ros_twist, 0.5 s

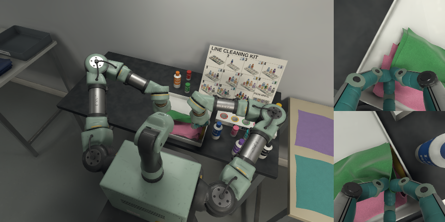R 447 -75 80, 28 -7 -96, -84 -50 -21, 1, tips 0 -8 145, 5 5 144, -9 6 144. L 447 127 75, 29 6 -96, 82 -53 21, 0, tips 0 8 144, 2 -3 143, -9 -6 144. Base. Camera -223 -133 946, 61 22 -76, 34 -94 0

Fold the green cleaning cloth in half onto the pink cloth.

right_twist: {linear: {x: -0.048, y: 0.000, z: -0.027}, angular: {x: 0.00, y: 0.13, z: -0.02}}
right_gripper: {position: 0.000}
right_thumb: {thumb_x: 0.000, thumb_y: 0.000, thumb_z: 0.000}
right_index: {index_x: 0.000, index_y: 0.000, index_z: 0.000}
right_middle: {middle_x: 0.000, middle_y: 0.000, middle_z: 0.000}
left_twist: {linear: {x: -0.051, y: 0.002, z: -0.032}, angular: {x: 0.01, y: 0.11, z: 0.02}}
left_gripper: {position: 0.000}
left_thumb: {thumb_x: 0.000, thumb_y: 0.000, thumb_z: 0.000}
left_index: {index_x: 0.000, index_y: 0.000, index_z: 0.000}
left_middle: {middle_x: 0.000, middle_y: 0.000, middle_z: 0.000}
cmd_vel: {linear: {x: 0.000, y: 0.000}, angular: {z: 0.000}}
